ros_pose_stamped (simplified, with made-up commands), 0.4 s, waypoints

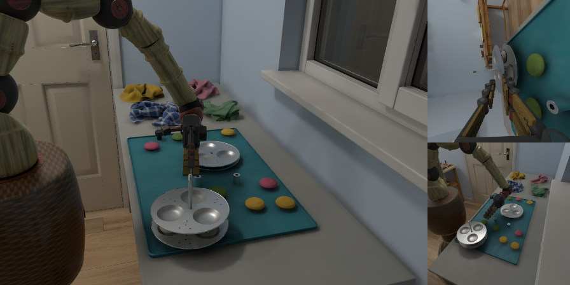R 483 -143 107, -42 -87 -26, 11 23 -97, 16. Base. Camera 95 -964 617, 44 79 -43, 88 -48 3
pose: {position: {x: 0.4831, y: -0.1425, z: 0.1066}, orientation: {x: -0.176, y: -0.774, z: 0.593, w: 0.134}}
gripper: {position: 0.0160}
base: {forward: 0.0000, left: 0.0000, turn_left: 0.000}

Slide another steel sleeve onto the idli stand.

pose: {position: {x: 0.4992, y: -0.1241, z: 0.1105}, orientation: {x: -0.231, y: -0.881, z: 0.400, w: 0.105}}
gripper: {position: 0.0360}
base: {forward: -0.0001, left: 0.0003, turn_left: 0.000}
